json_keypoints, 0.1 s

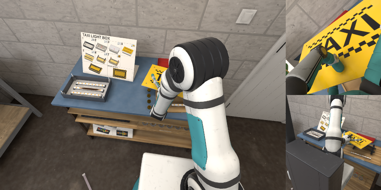R 603 113 151, 95 -22 -20, -19 5 -98, 49, tips 0 19 110, 112 -36 129, 24 32 150, -22 32 150, -112 -36 129. Base. Head 8 53. Camera 16 198 796, 59 8 -80, 14 -99 0
{"arm": {"points": [488.6, 139.7, 175.3, 609.7, 111.0, 185.2, 596.5, 114.5, 117.8], "thumb": [0.0, 19.3, 110.2], "index": [111.8, -36.3, 129.1], "middle": [23.5, 31.5, 150.2], "ring": [-22.1, 31.6, 149.9], "little": [-111.5, -36.2, 129.4]}, "base": [0.0, 0.0, 0.000], "head": [0.140, 0.926]}

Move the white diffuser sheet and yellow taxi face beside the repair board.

{"arm": {"points": [520.1, 95.1, 174.3, 638.9, 63.7, 179.1, 629.6, 66.3, 126.2], "thumb": [0.0, 22.9, 104.2], "index": [112.3, -36.3, 129.6], "middle": [18.1, 19.7, 146.8], "ring": [-16.4, 18.8, 145.8], "little": [-111.6, -36.2, 129.3]}, "base": [0.1, -0.1, 0.000], "head": [0.138, 0.926]}
